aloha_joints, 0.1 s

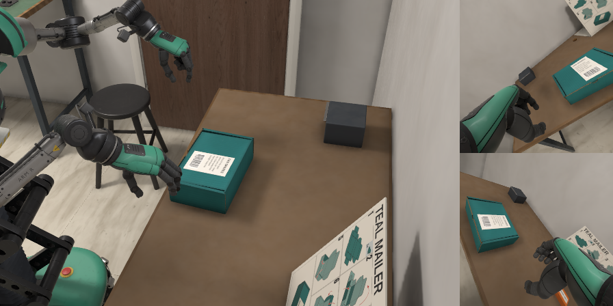R joints 75 59 -54 112 63 -71 29, 558 -189 190, 10 3 -99, 94 33 11, 50, tips 15 14 124, 21 79 125, 4 80 125, -13 80 121, -27 82 109. L joints 49 60 -24 117 57 -77 27, 544 264 187, 14 -3 -99, -97 18 -14, 17, tips 15 -25 124, 15 -69 126, 7 -44 74, -10 -40 66, -21 -39 59. Torso joints 227. Base. Camera 777 -900 861, -7 78 -63, 100 7 -2
[0.850, 1.055, -0.424, 2.034, 0.989, -1.337, 0.468, 0.17, 0.015, -0.025, 0.124, 0.015, -0.069, 0.126, 0.007, -0.044, 0.074, -0.010, -0.040, 0.066, -0.021, -0.039, 0.059, 1.301, 1.023, -0.940, 1.953, 1.107, -1.233, 0.506, 0.52, 0.015, 0.014, 0.124, 0.021, 0.079, 0.125, 0.004, 0.080, 0.125, -0.013, 0.080, 0.121, -0.027, 0.082, 0.109, 0.227, 0.000, 0.000, 0.000]

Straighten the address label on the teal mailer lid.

[0.850, 1.055, -0.424, 2.035, 0.988, -1.338, 0.469, 0.17, 0.015, -0.024, 0.124, 0.015, -0.069, 0.126, 0.007, -0.044, 0.074, -0.010, -0.040, 0.065, -0.021, -0.039, 0.059, 1.282, 1.177, -0.943, 2.004, 1.126, -1.178, 0.548, 0.53, 0.015, 0.014, 0.124, 0.021, 0.079, 0.125, 0.004, 0.080, 0.125, -0.013, 0.080, 0.121, -0.027, 0.082, 0.109, 0.227, 0.000, 0.000, 0.000]
